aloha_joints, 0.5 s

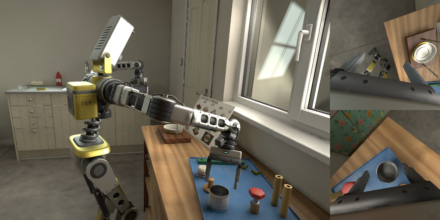R joints 69 90 -87 78 73 -95 -43, 241 -658 110, -43 -26 -87, -52 85 0, 92. L joints 119 59 -103 113 108 -95 89, 388 251 281, 0 0 -100, 59 -81 0, 110. Torso joints 426. Base. Camera -327 -1094 546, 56 79 -24, 82 -57 3
[2.078, 1.034, -1.804, 1.974, 1.882, -1.659, 1.552, 1.00, 1.212, 1.579, -1.517, 1.354, 1.278, -1.656, -0.745, 0.83, 0.426, 0.000, 0.000, 0.000]

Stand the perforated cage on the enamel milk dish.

[2.078, 1.034, -1.804, 1.974, 1.882, -1.659, 1.552, 1.00, 1.175, 1.565, -1.542, 1.344, 1.292, -1.600, -0.723, 0.83, 0.426, 0.000, 0.000, 0.000]
